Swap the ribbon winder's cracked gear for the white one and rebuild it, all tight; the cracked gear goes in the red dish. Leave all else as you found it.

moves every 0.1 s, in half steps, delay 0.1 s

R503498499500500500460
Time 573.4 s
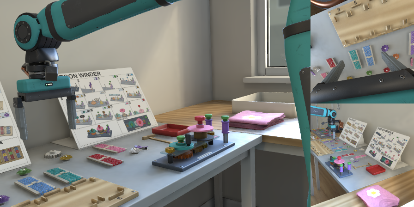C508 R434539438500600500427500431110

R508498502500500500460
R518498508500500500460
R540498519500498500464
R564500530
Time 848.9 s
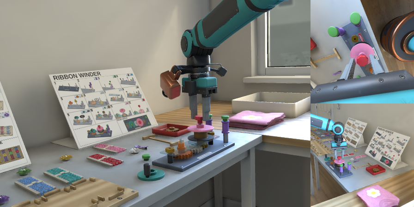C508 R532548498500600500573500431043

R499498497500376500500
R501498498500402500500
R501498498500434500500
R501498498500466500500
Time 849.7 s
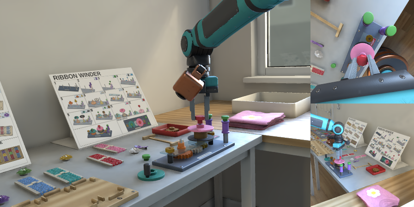C508 R532548498500600500600500494030

hold
hold
R501498498500546500500
R501498498500592500500
R501498498500624500500
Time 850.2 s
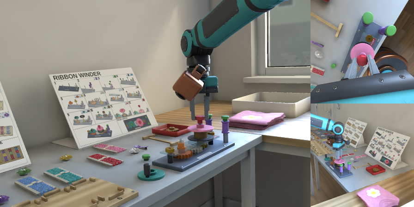C508 R532548498499600500598501480030

R501498498500630500500
R501498498500630500500
R501498498500632500500
R499498497500632500500
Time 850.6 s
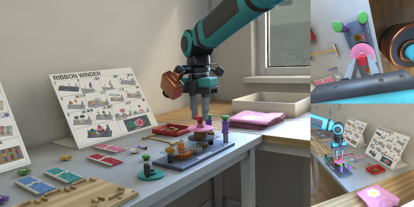C508 R532548498500600500562500422030

R499498497500632500500
R499498497500630500500
R501498498500632500500
R501498498500632500500
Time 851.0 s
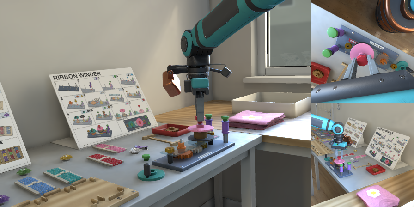C508 R532548498500600500476500403030

R500498500500632500500
R500498500500632500500
R500498500500632500500
R500498500500632500500
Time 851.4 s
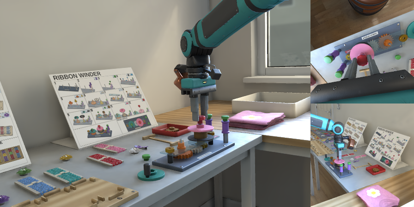C508 R532548498500600500413500451030

R500498500500630500500
R500498500499630502500
R500498500502632501500
R500498500502632501500
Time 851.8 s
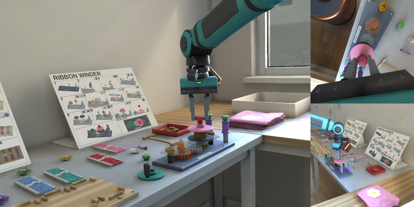C508 R532548498500600500404500529030

R500498500502632501500
R500498500502632501500
R502498501502632501500
R503498499500632500500
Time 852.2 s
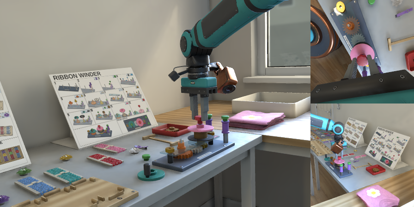C508 R532548498500600500447500585030

R503498499500632500500
R503498499500632500500
R501498498500630500500
R501498498500614500500
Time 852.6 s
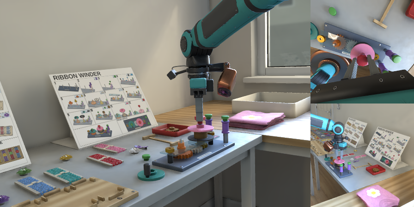C508 R531548498500600500526500597030

R501498498500586500500
R501498498500552500500
R501498498500524500513
hold
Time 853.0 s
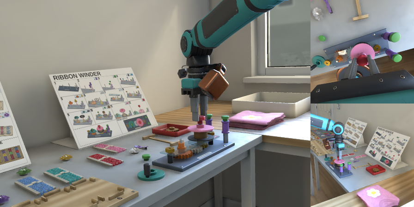C508 R532548498500600500575500567030

hold
hold
hold
R501496498502472501500
R501496498502428501500
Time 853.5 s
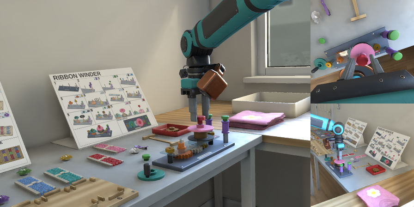C508 R532549498500600500576500565043

R501496498500390500500
R501498498501374498500
R501498498501370498500
R501498496502368501500
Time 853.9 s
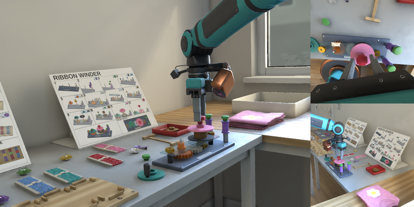C508 R532548498500600500522500598043

R501498496500368500500
R501498498500368500500
R499498497500368500500
R499498497502368501500
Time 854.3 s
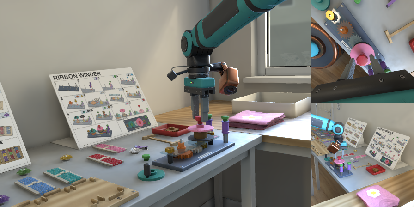C508 R532548498500600500444500583043

R501496498502368501500
R501496498502370501500
R501498498500370500500
R501498498500370500500
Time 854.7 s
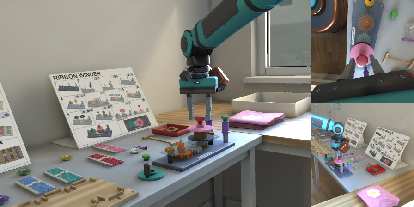C508 R532548498500600500401500516043

R501498498500368500500
R501496498502368501500
R501498496502368501500
R501498496500368500500
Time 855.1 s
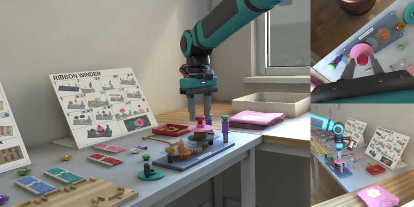C508 R532548498500600500421500439043

R501498498500368500500
R498498499500370500500
R501496498500370500500
R501496498500368500500
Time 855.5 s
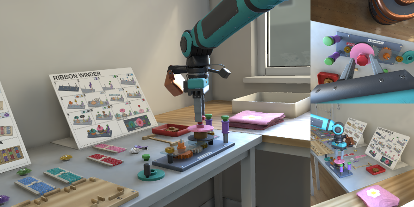C508 R532548498500600500490500401043

R501498498500368500500
R501498498500368500500
R501498498500370500500
R501498498500370500500
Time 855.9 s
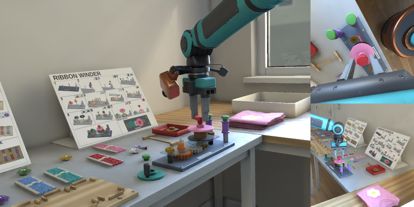C508 R532548498500600501565500424043

R499498497498378499500
R499498497498402499500
R499496497500432500500
R501496498500466500500
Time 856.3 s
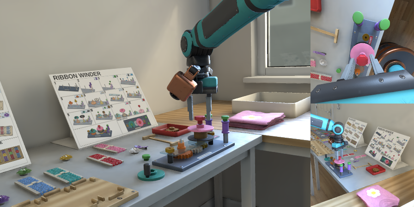C508 R532548498500600500598500479043

R501498498500486500460
R501498498500498500460
R501498498500500500460
R501498498500502500490
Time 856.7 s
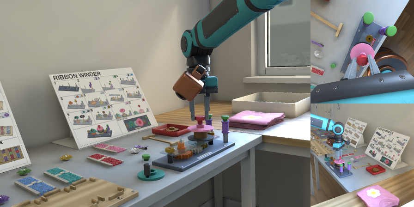C508 R532548498500600500600500494030

R501498498500500500490
R501498498500500500490
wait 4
R501498498500546500500
R501498498500590500500
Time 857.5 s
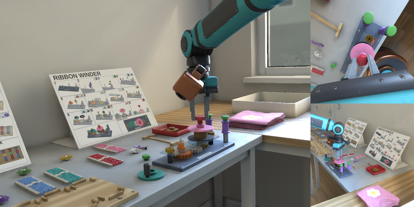C508 R532548498500600500600500493030

R501498498500624500500
R501498498500630500500
R501498498500632500500
R499498497500632500500
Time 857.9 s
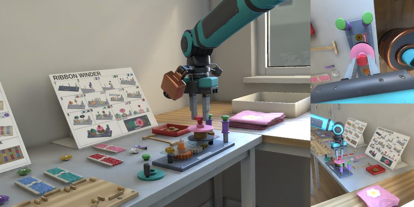C508 R532548498500600500570500428030

R499498497500630500500
R499498497500630500500
R499498497500632500500
R499498497500632500500
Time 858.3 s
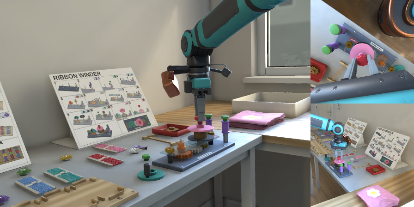C508 R532548498500600500486500401030

R499498497500632500500
R500498500500630500500
R500498500500632500500
R500498500500632500500
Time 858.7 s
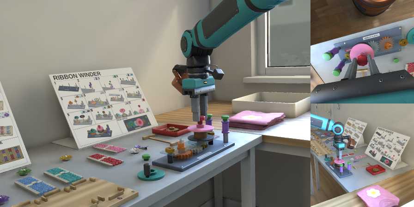C508 R532549498500600500419500442030

R500498500500632500500
R500498500500630500500
R500498500500630500500
R500498500502632501500
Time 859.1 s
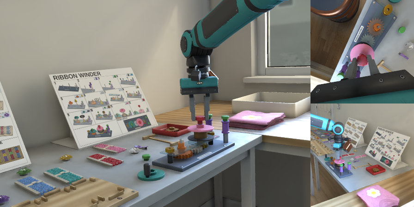C508 R532549498500600500402500519030

R500498500502624501500
R500498500500594500500
R500498500500566500500
R502498501500558500500
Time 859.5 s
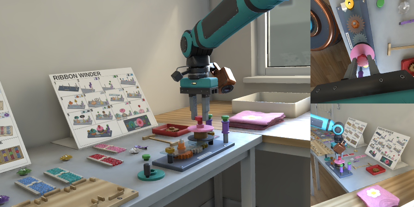C508 R531549498500600500432500573030

R502498501502566501500
R503498499500564500500
R503498499500554500500
R503498499500540500500
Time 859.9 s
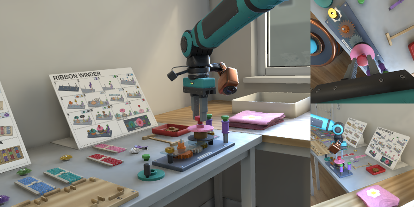C508 R531549498500600500459500591030

R501498498500528500500
R501498498500518500500
R499498497
hold
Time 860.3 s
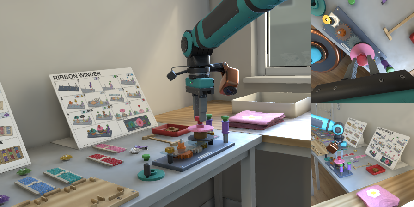C508 R532549498500600500473500596030

hold
R499498497500502500513
hold
hold
hold
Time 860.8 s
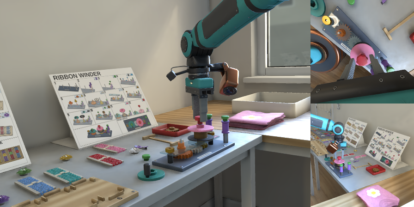C508 R532549498500600500474500596043

R501494498
R501484498
R499468496
R495446490500496500500
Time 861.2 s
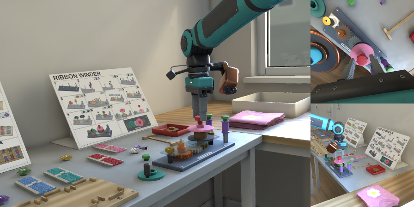C508 R532547498500600500474500597043

R483436480500490500503
R466450460500476500500
R450478440502464501500
R430514417500450500500
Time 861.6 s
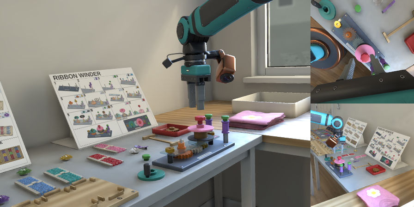C508 R526538493500600500463500593046

R417538403500442500500
R408552394500436500500
R405556389500434500500
R403558388499432502500
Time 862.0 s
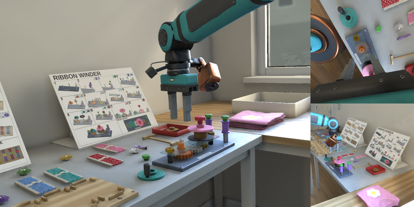C508 R513545477501600500435500576046

R408558392499434502500
R419554403499442502500
R433546420499452502500
R454536446499468502500
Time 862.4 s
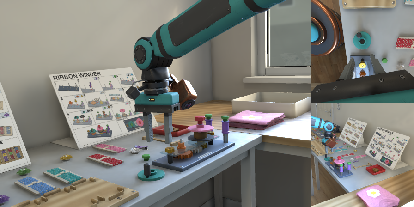C508 R496556458501600500410500543046

R472526468499480502500
R488516486
hold
hold
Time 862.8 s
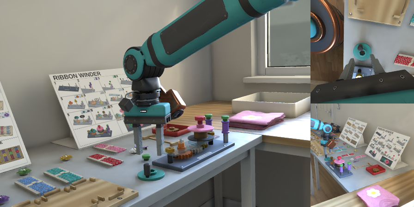C508 R492560454500600500406500535046

hold
hold
hold
R503498499
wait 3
R502512501500498500500
R502528501
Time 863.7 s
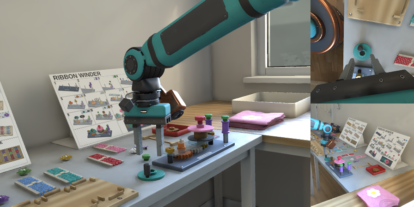C508 R492560454500600500406500535046

R502546501500496500500
R501554498500496500500
R501550498
R501540498
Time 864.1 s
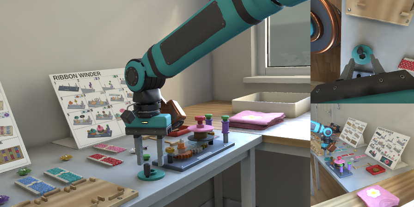C508 R492570454500600500405500532046

R503522499
hold
hold
R501498498500500500460
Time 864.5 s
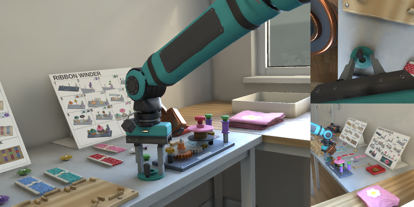C508 R492573454500600500405500532046

R501498498500500500460
R501498498500500500467
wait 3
R501486498
R501472498
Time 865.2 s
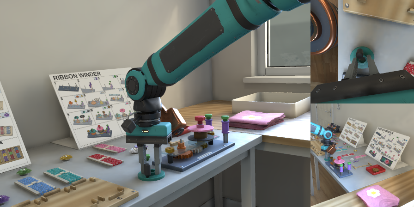C508 R492573454500600500405500532028

R502444501500498500500
R505422504500494500500
R517408518500476500500
R531408535500454500500
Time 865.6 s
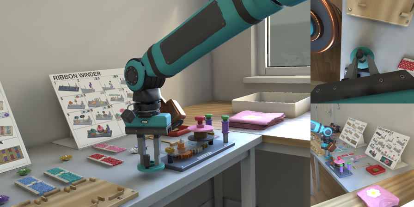C508 R493563454500600500405500530028

R548426553500430500500
R559446565500414500500
R566464571502404501500
R567474573502402501500
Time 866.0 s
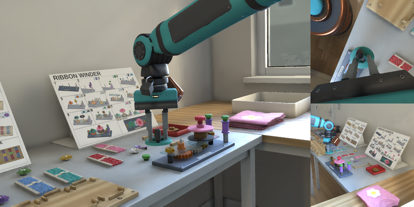C508 R501550464500600499401500487028

R566486571502406501500
R559504565501414498500
R545528550501434498500
R528548532501456498500
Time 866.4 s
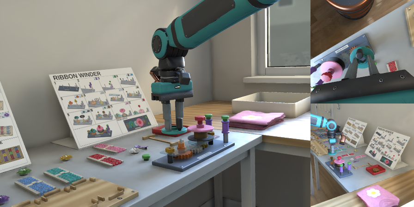C508 R511549475499600500420499441028

R515548513502478501500
R505536504502490501500
R503518499
hold
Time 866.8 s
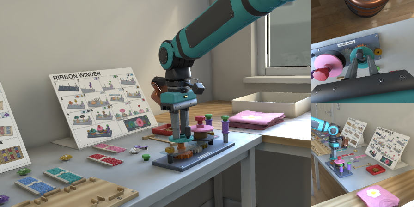C508 R515557479500600500433500426028

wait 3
R501498498
R501502498
R501506498
R501508498
